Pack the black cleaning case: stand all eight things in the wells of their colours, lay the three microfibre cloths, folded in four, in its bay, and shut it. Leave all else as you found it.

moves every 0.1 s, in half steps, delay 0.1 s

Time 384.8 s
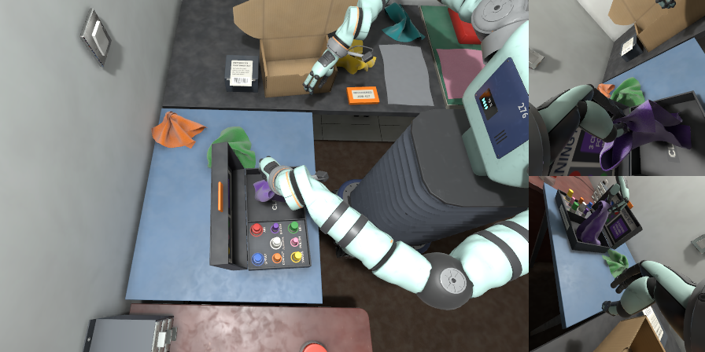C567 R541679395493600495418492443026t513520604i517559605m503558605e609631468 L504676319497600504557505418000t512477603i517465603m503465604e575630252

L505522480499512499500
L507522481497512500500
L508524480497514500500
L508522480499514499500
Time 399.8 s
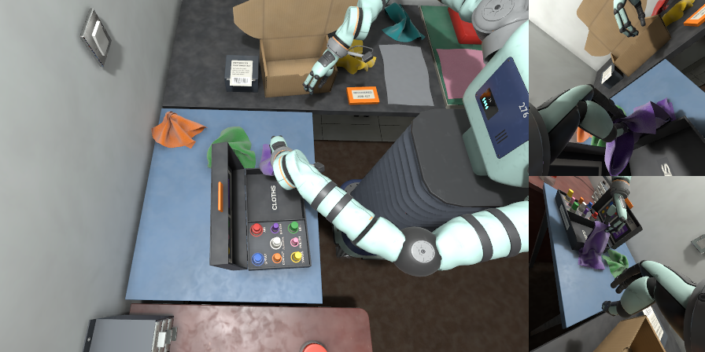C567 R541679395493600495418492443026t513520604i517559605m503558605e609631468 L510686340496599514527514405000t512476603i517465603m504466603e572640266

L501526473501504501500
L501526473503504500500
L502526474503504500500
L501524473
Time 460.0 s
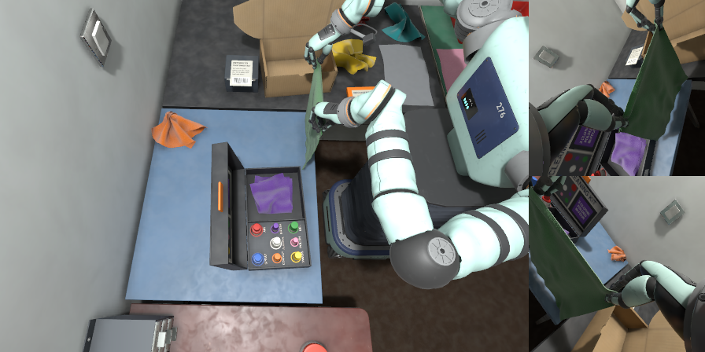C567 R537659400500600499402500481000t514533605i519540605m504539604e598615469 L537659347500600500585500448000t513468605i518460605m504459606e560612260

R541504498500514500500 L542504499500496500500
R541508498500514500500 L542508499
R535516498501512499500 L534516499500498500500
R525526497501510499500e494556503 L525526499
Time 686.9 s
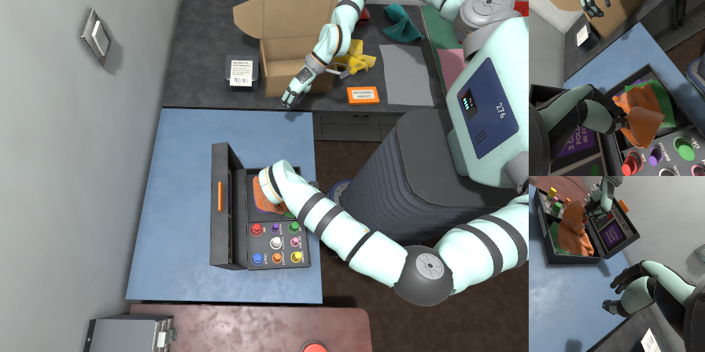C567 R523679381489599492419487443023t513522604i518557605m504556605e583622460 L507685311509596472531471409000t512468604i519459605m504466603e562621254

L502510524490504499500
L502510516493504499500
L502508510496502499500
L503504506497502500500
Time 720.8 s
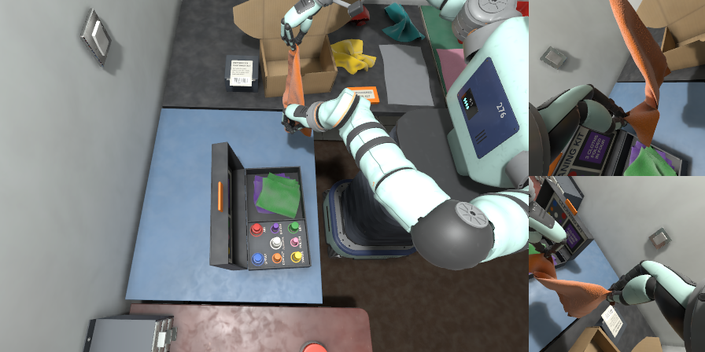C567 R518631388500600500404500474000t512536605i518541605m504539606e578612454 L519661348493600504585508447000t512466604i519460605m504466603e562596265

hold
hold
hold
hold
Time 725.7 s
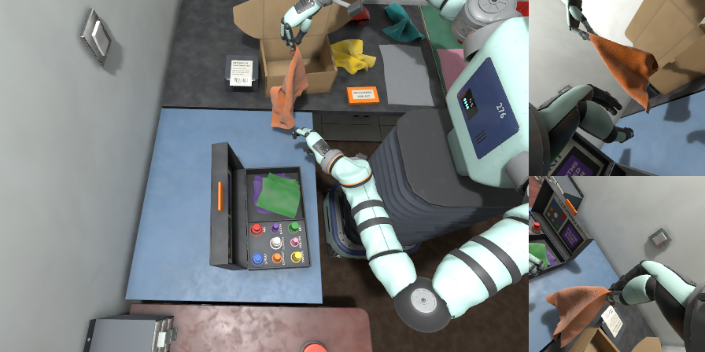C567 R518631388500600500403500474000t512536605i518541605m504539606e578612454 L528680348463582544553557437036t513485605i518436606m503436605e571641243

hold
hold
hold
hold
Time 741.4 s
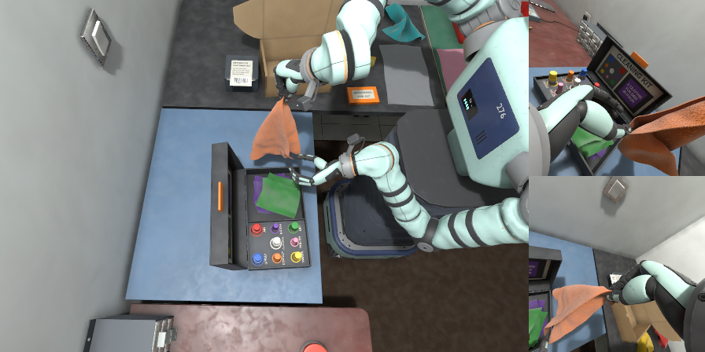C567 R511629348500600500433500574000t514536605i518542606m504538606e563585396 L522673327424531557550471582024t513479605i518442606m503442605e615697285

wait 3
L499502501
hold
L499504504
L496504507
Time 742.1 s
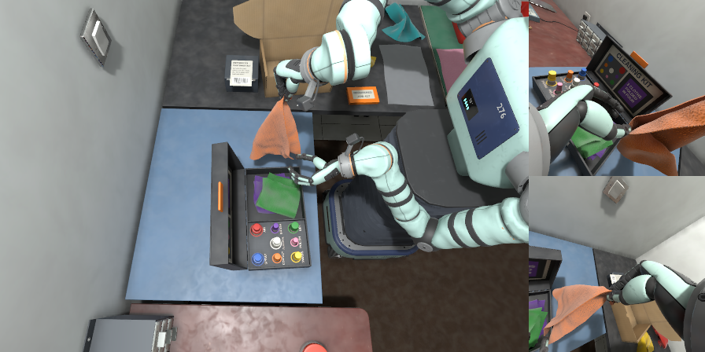C567 R511629348500600500433500574000t514536605i518542606m504538606e563585396 L521673328424531557550471582024t513479605i518442606m503442605e615696285

L495504509
L493506510
L492506509
L492504509
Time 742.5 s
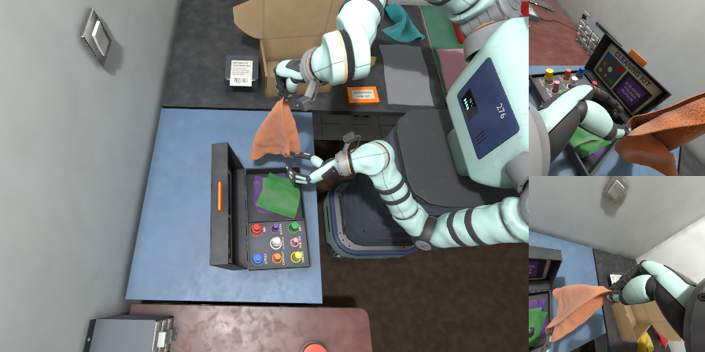C567 R511629348500600500433500574000t514536605i518542606m504538606e563585396 L520674329424531557550471582024t513479605i518442606m503442605e613696286

L495504509
L496506507e487496502
L499504504e489496500
L499502501e493498502
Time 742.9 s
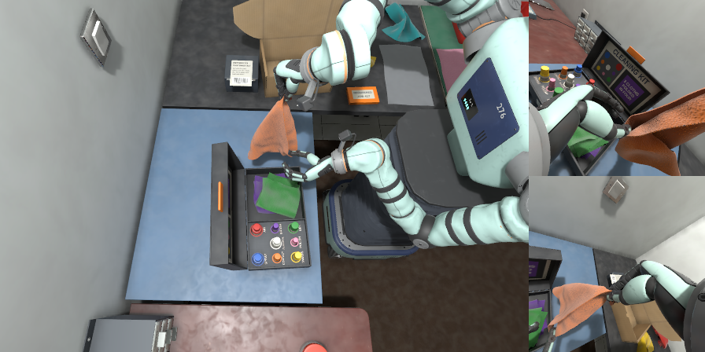C567 R511629348500600500433500574000t514536605i518542606m504538606e563585396 L518674331424531557550471582024t513479605i518442606m503442605e612696287

Le494498503
hold
hold
hold
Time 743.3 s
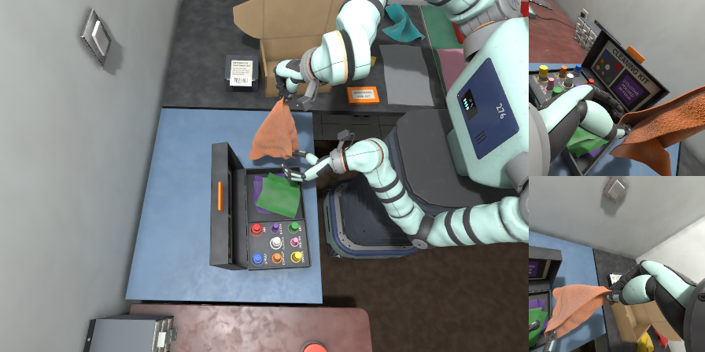C567 R511629348500600500433500574000t514536605i518542606m504538606e563585396 L517675331424531557550471582024t513479605i518442606m503442605e611695287

hold
hold
hold
hold
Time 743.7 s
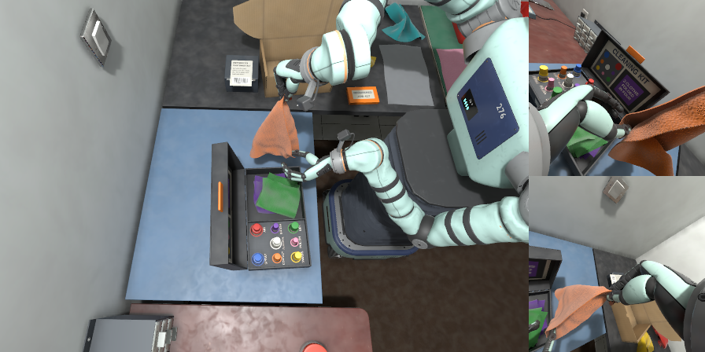C567 R511629348500600500433500574000t514536605i518542606m504538606e563585396 L517675331424531557550471582024t513479605i518442606m503442605e611695287

hold
hold
hold
hold
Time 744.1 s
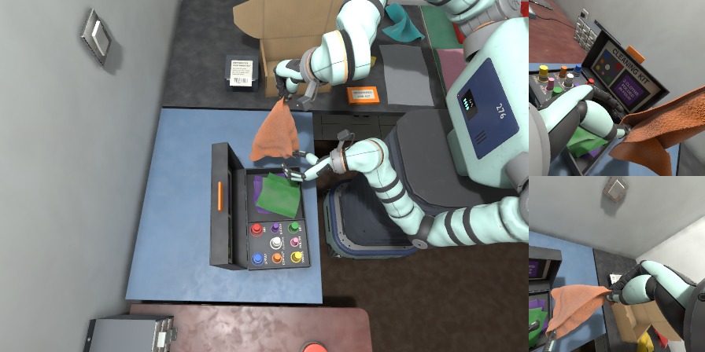C567 R511629348500600500433500574000t514536605i518542606m504538606e563585396 L517675331424531557550471582024t513479605i518442606m503442605e611695287

hold
hold
hold
hold
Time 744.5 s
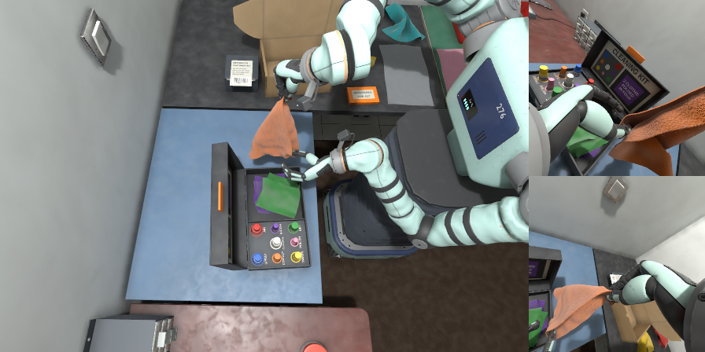C567 R511629348500600500433500574000t514536605i518542606m504538606e563585396 L517675331424531557550471582024t513479605i518442606m503442605e611695287

hold
hold
hold
Lt500495500i500505500m500504500
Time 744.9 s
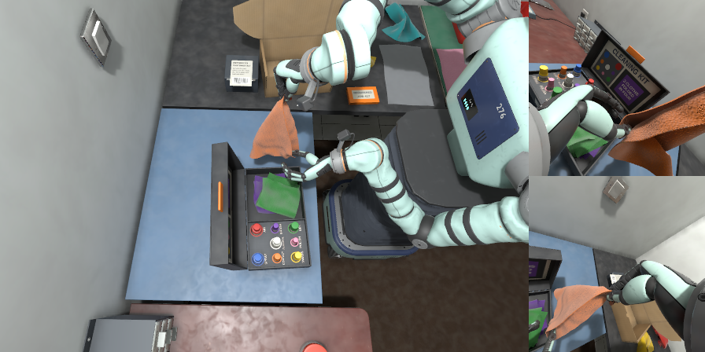C567 R511629348500600500433500574000t514536605i518542606m504538606e563585396 L517675331424531557550471582024t513479605i518442606m503442605e611695287

Lt500494500i500506500m500505500
Li500506500m500505500
Lt500495500i500507500m500505500
Lt500495500i500507500m500505500
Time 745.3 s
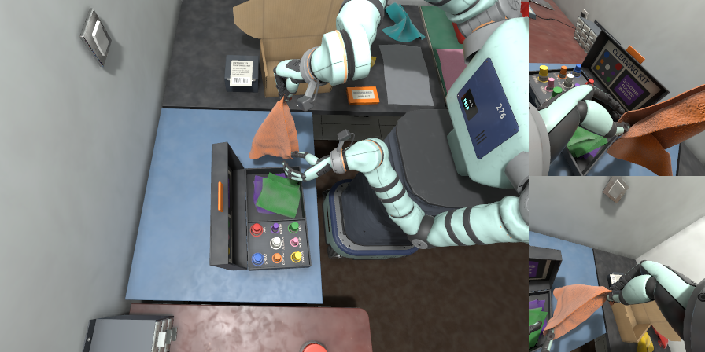C567 R511629348500600500433500574000t514536605i518542606m504538606e563585396 L517675331424531557550471582015t513474605i518447606m503447605e611695287

Lt500495500i500507500m500505500
Lt500495500i500507499m500505500
Lt500495500i500507499m500505500
Lt500494500i500506499m500505500
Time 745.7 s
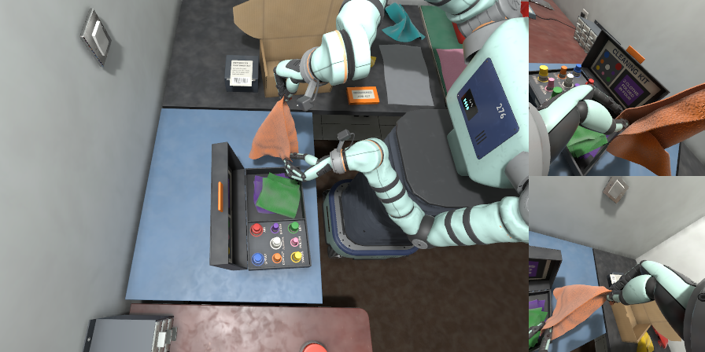C567 R511629348500600500433500574000t514536605i518542606m504538606e563585396 L517675331424531557550471582003t513469605i518455606m503452605e611695287

Lt500493500i500506499m500505500
Lt500492499m500506500
Lt500496498i500503499m500506499
Lt501487496i499508497m500504498
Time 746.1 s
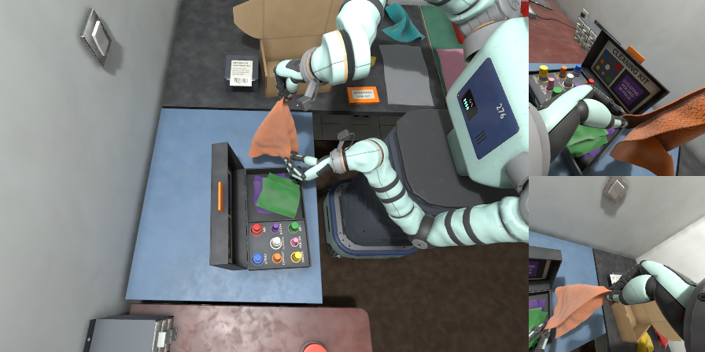C567 R511629348500600500433500574000t514536605i518542606m504538606e563585396 L517675331424531557550471582000t512468606i518457606m503456606e611695287

Lt502477492i498514494m501506496
Lt504468487i497519491m501508495
Lt504468486i497520490m501509495
hold
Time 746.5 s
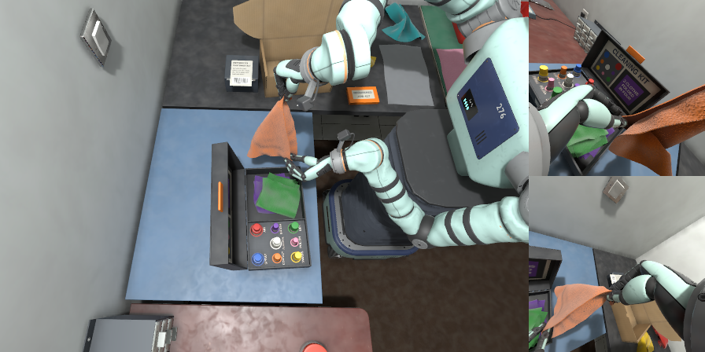C567 R511629348500600500433500574000t514536605i518542606m504538606e563585396 L517675331424531557550471582000t511466606i516456606m504458606e611695287

hold
hold
hold
hold
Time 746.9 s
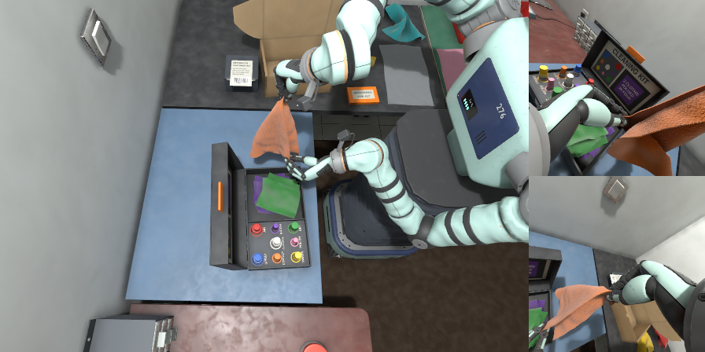C567 R511629348500600500433500574000t514536605i518542606m504538606e563585396 L517675331424531557550471582000t513466606i519457606m506459605e611695287

hold
hold
hold
hold
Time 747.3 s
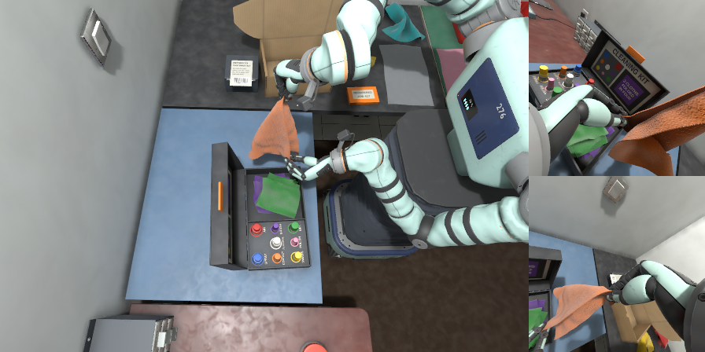C567 R511629348500600500433500574000t514536605i518542606m504538606e563585396 L517675331424531557550471582000t513466606i519457606m506459605e611695287

hold
hold
hold
hold
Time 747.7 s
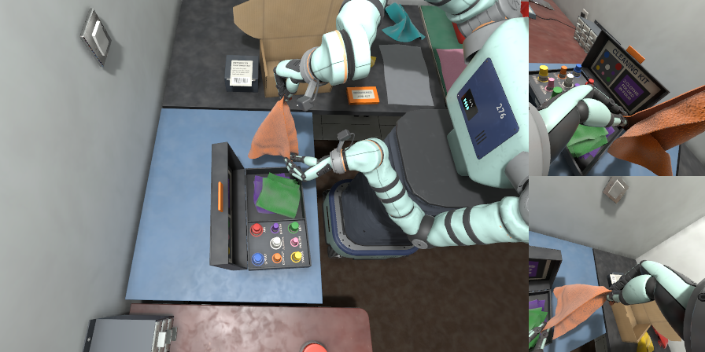C567 R511629348500600500433500574000t514536605i518542606m504538606e563585396 L517675331424531557550471582000t513466606i519457606m506459605e611695287

hold
hold
hold
hold
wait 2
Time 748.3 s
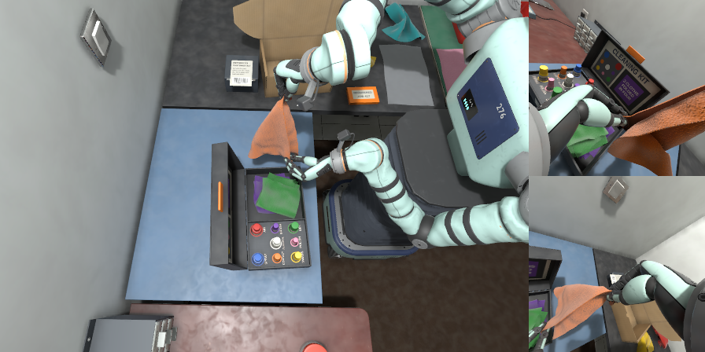C567 R511629348500600500433500574000t514536605i518542606m504538606e563585396 L517675331424531557550471582000t513466606i519457606m506459605e611695287

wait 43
R504502504 L504500501497502500500
R506502508500498500500 L506500503494504500500
R509500514500494500500 L504498504492510500500
R513500521499490499500e496506533 L506494506487514499500
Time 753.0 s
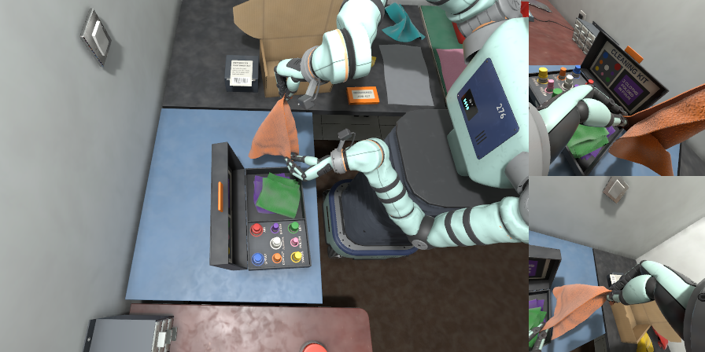C567 R512629349500600500432500573000t514536605i518542606m504538606e563585397 L518674332426533558552473581000t513466606i519457606m506460605e611695287

R516500527499488499500e497508541 L507492507484518499500
R516500529500488497500 L509490508482520499500
R518502531500486497500 L510490507479522499500e474490475
R518502531499486499500 L509490508479522499500e471488472
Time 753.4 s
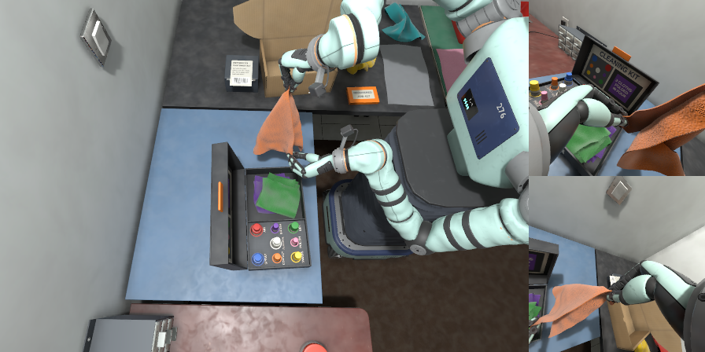C567 R515629355501600500425501566000t514536605i518542606m504538606e563585406 L519673333435541563563483576000t513466606i519457606m506460605e608694283

R518502531499486499500 L509490508480522500500e465484467
R518502531500486497500 L507490507480522500500e460478461
R519504529500486497500 L507490507479522499500e463478470
R518504528500486497500 L509488508480522498500e468480481
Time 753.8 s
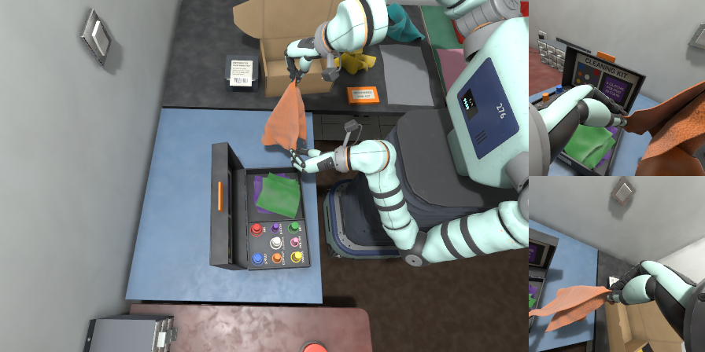C567 R518629362502600499418503557000t513536605i518542606m504538606e564587417 L521670335446552566575494566000t513466606i519457606m506460605e601691275

R516504529500488497500 L509488508482522499500
R519504529500488497500 L509488508480522500500
R519504529500486497500 L509488508479522499500
R518504528499486499500 L509486511479522499500
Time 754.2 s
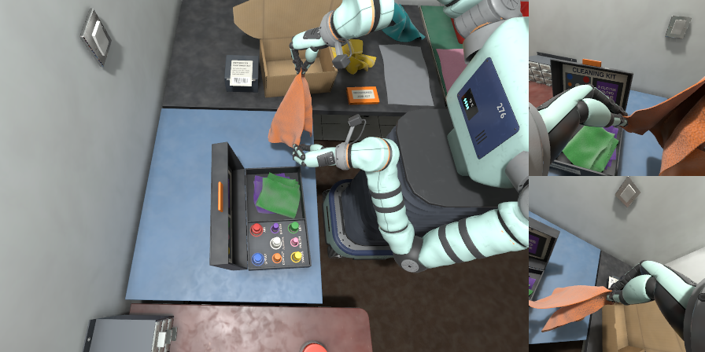C567 R522630368504600499413504549000t513536605i518542606m504538606e566589426 L523668337457563565585503553000t513466606i519457606m506460605e596687271

R518504528499486499500 L509488511482522499500
R518506528500486497500 L507488510482522499500
R519508526500486497500 L510488510479522499500
R519508526500486497500 L512488508479522499500e469476495
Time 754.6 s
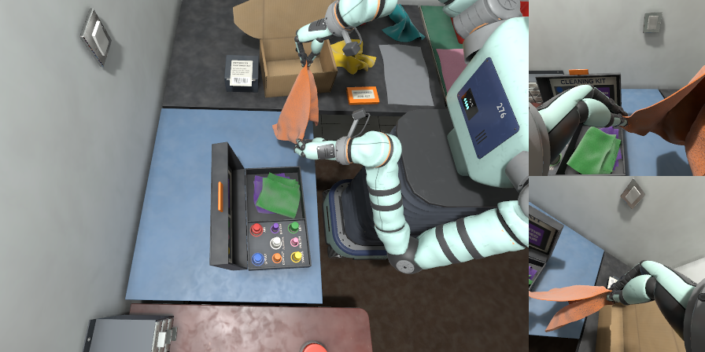C567 R525630374505600499409505540000t513536605i518542606m504538606e569592436 L524666339467572562592508539000t513465606i519457606m506460605e590683270

R519512526500488497500 L516490507480522500500e472476492
R520514525499488499500 L517490505480520500500e474478495
R522518524499488499500 L520490505480522498500
R523520522500488497500 L521492504480522498500
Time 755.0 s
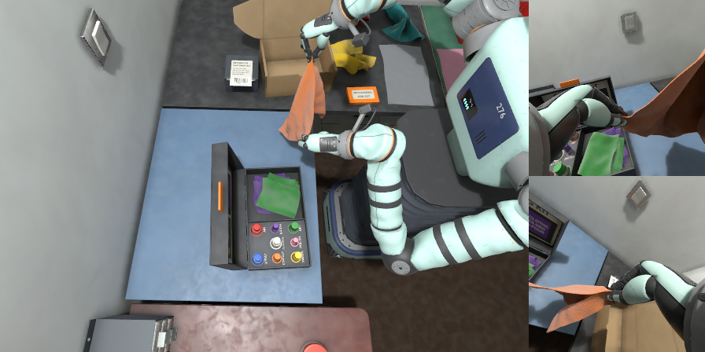C567 R529633381506600499405506529000t513536605i518542605m504538606e573596444 L528663341478582553597513520000t512465606i519457606m506460605e584679269

R523522522500488497500 L523492502480522500500
R523522522500490497500 L523490502480522500500
R522522521500490497500 L521490504479522499500
R522524521498488496500e519526526 L523490505480522498500
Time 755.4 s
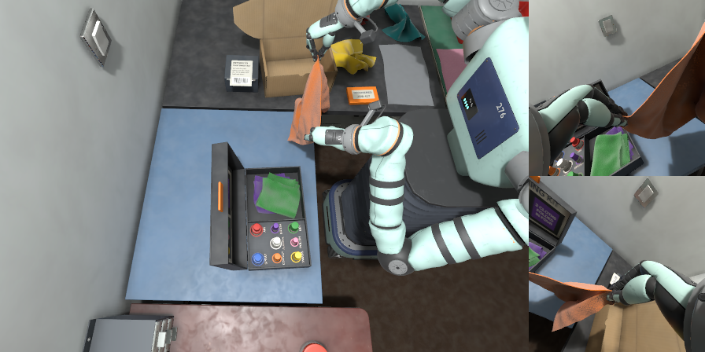C567 R534638386508600499403508521000t513536605i518542606m504538606e578600451 L533661341487590542599514501000t512465606i519457606m506460605e580675268

R522524521498488496500 L523490505480520498500
R522526521500488497500 L523488508479520499500
R522526518500488497500 L523488508480522500500
R523524516500490497500 L524488507482522499500
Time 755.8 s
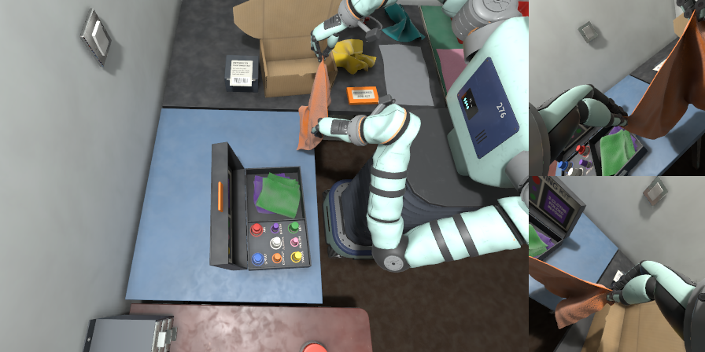C567 R538643390510599499401510513000t513536605i518542606m504538606e583605457 L537659343493595530598512485000t512465606i519457606m506460605e575669270

R523524516500490497500 L524488507480522498500
R522526515500488497500 L523488508479522499500
R522526515500488497500 L521488509479522499500
R522524515500488497500 L523490511480522498500
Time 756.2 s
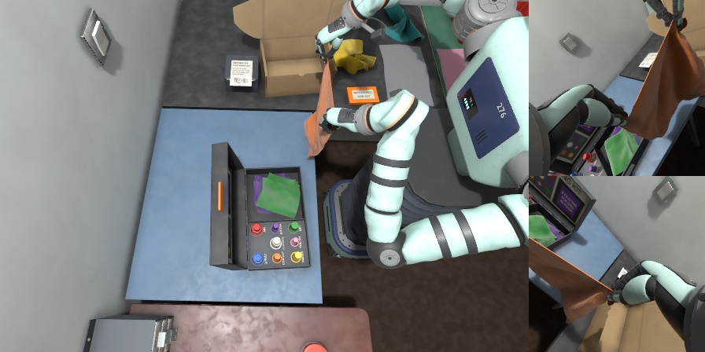C567 R543649395512599500401512503000t513536605i518542606m504538605e589608463 L543656345498599514593507465000t512465606i519457606m506460605e569662271

R519522512499490499500 L521492509483518498500
R517518508499492499500 L519492509487516499500
R513512504500494497500 L514494505492512500500
R509508503 L509498503494506500500
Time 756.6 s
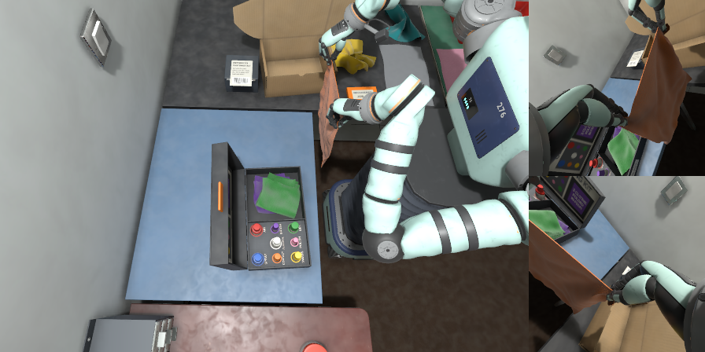C567 R547653398514599501401514496000t513536605i518542606m504538605e594610466 L547654347500600502588501452000t512465606i519457606m506460605e564653273

R506504500500498500500 L504500498
L503500497500502500500
hold
L501502499500500500500
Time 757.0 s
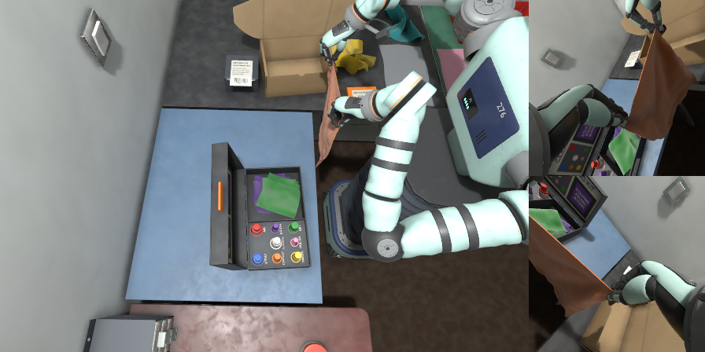C567 R547654398514599501401514495000t513536605i518542606m504538605e596610467 L547653347500600500587500450000t512465606i519457606m506460605e563651274

hold
hold
L503500497
hold
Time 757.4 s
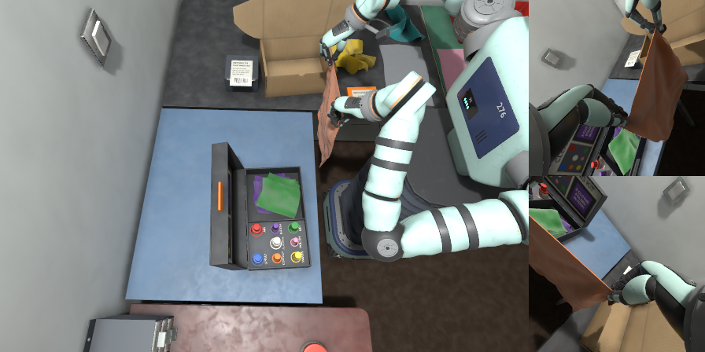C567 R547654398514599501401514495000t513536605i518542606m504538605e596610467 L547653347500600500587500450000t512465606i519457606m506460605e563652274

R501500496
hold
hold
hold
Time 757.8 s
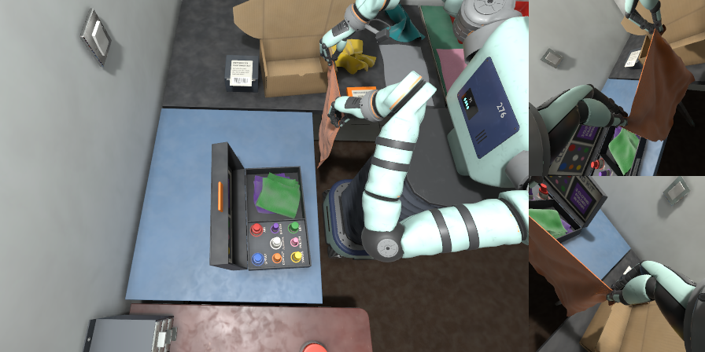C567 R547654398514599501401514495000t513536605i518542606m504538605e595610467 L547653347500600500587500450000t512465606i519458606m506460605e563651274

hold
hold
hold
hold
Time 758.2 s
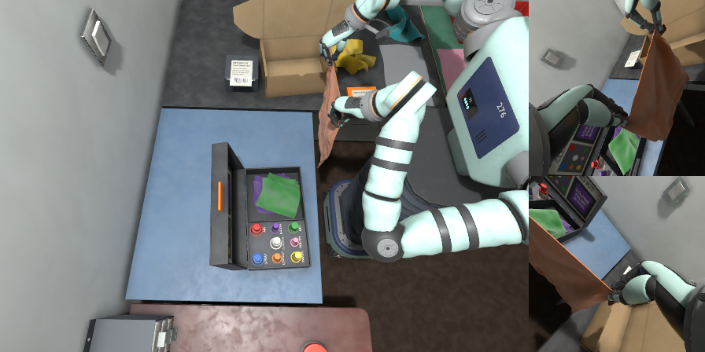C567 R547654398514599501401514495000t513536605i518542606m504538605e595610467 L547653347500600500587500450000t512465606i519458606m506460605e563651274

hold
hold
hold
hold
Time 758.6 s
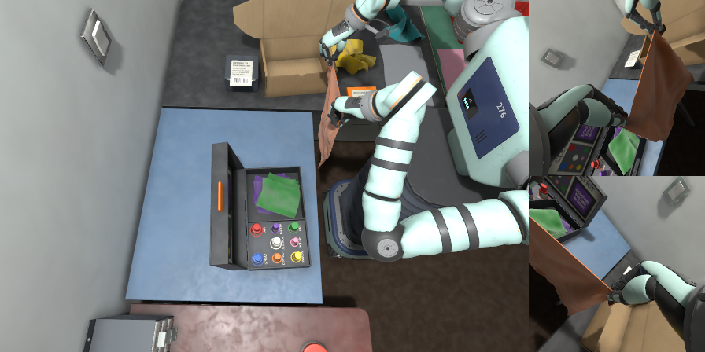C567 R547654398514599501401514495000t513536605i518542606m504538605e595610467 L547653347500600500587500450000t512465606i519458606m506460605e563651274

hold
hold
hold
hold
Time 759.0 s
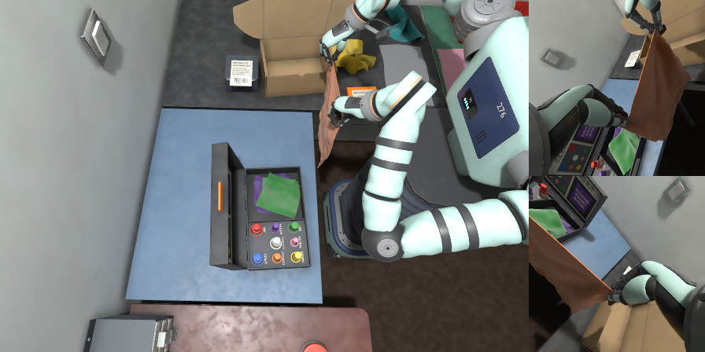C567 R547654398514599501401514495000t513536605i518542606m504538605e595610467 L547653347500600500587500450000t512465606i519458606m506460605e563651274

R503502497503500500500 L504502498
R506504497506500500500 L506504497
R507508496511500500500 L506508497500498500500
R508510497518500498500 L508512497
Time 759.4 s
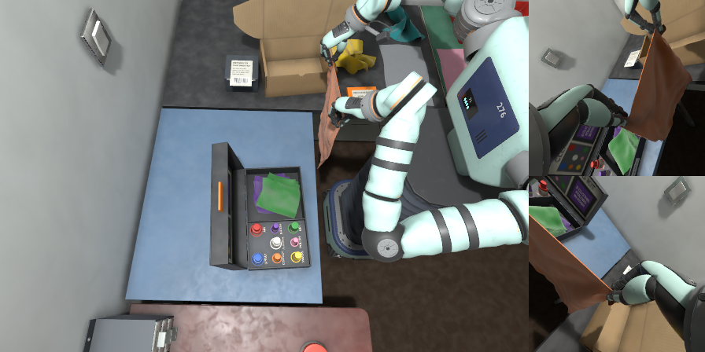C567 R547654398514599503401514495000t513536605i518542606m504538605e594610466 L548654347500600500587500450000t512465606i519458606m506460605e563651273

R510514496523500497500 L513514498500498500500e503510503
R511516494524500498500 L513516498500498500500e504512504
R513518495524500498500 L513518498500498500500
R511520497523500499500 L513520498500498500500
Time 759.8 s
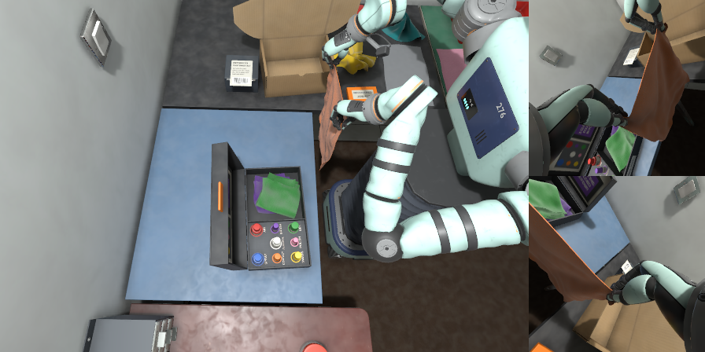C567 R549657398516597521401517498000t513536605i518542606m504538605e588610462 L550657347500600500588500452000t512465606i519458606m506460605e564654274

R510524496517500500500 L510524498500498500500
R508526497511502500500 L507526498500498500500
R506530497507502501500 L506530500
R504532498503502503500 L504532498e520534502
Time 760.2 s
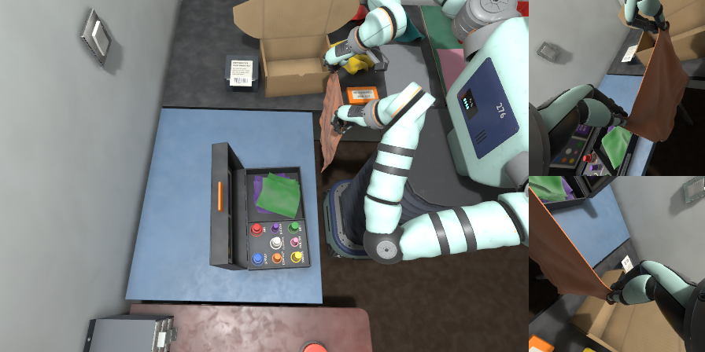C567 R551662398516594531401517501000t513536605i518542606m504538605e582610458 L551661347500600500589500454000t512465606i519458606m506460605e566657273

R504532498503502503500 L504532498500498500500e520534502
R506532497503502503500 L504532498
R504528498 L504528498
R504522498501500501500 L504524498
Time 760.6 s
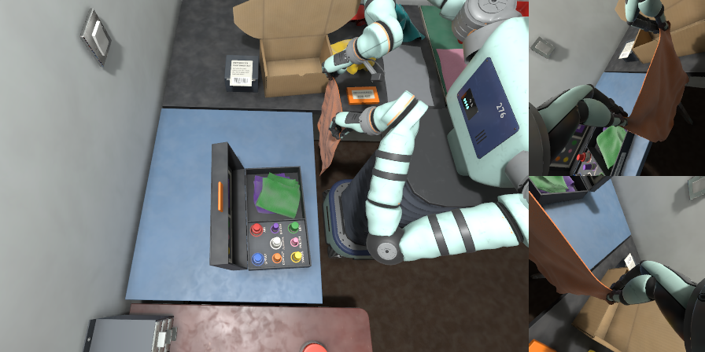C567 R551669398515593533401515503000t513536605i518542606m504538605e580614456 L552669347500600500589499454000t512465606i519458606m506460605e571664273

R503516497 L504518498
R503510497501502501500 L503510497
hold
R501502499500500500500
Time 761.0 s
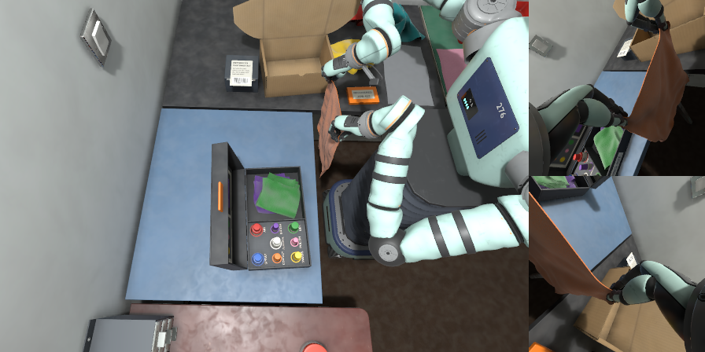C567 R552672398514593534401514503000t513536605i518542606m504538605e579617456 L552672347500600500589500454000t512465606i519458606m506460605e573667273

hold
hold
hold
hold
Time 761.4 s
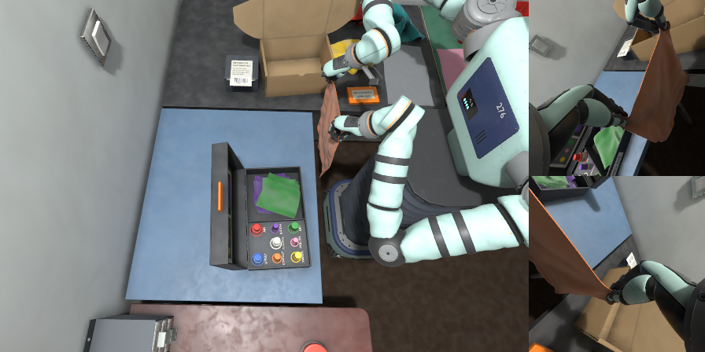C567 R552672398514593534401514503000t513536605i518542606m504538605e579617456 L552672347500600500589500454000t512465606i519458606m506460605e573667273

hold
L503502497
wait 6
R500504500 L499504499
R497510500 L497510500
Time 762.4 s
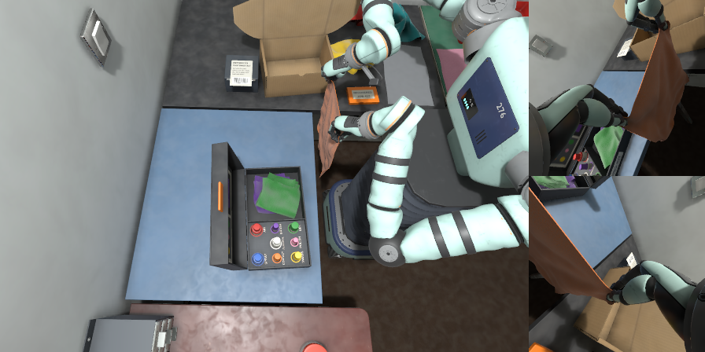C567 R551672398514593534401514503000t513536605i518542606m504538605e579617456 L552672347500600500589500454000t512465606i519458606m506460605e573667273

R492516503 L492516503
R487522505 L487522505
R482528505500500503500 L482528505
R477530503500500506500 L476530502501498501500
